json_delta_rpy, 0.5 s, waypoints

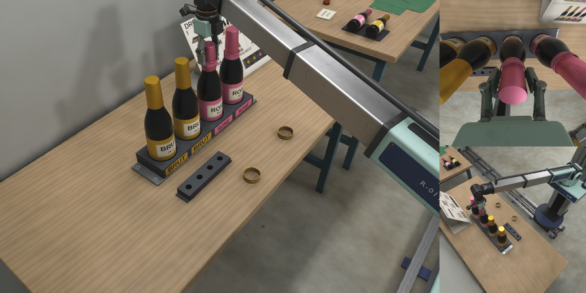R 942 -215 278, 0 0 -100, 0 -100 0, 52. Camera 263 581 911, 44 -56 -70, -78 -62 0

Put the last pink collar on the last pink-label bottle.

{"arm": {"position": {"x": -0.1, "y": 0.0, "z": -30.4}, "grip": 0.50}}
